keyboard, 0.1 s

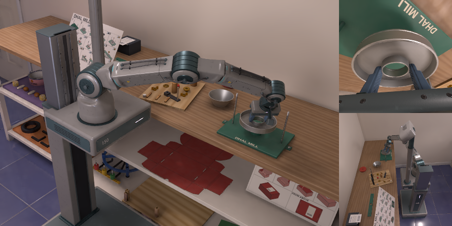R 409 841 1308, -3 87 50, -100 -1 -5, 55. Base. Camera 929, 2 53 85, 100 -4 0

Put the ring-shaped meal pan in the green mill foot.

> f1 x10
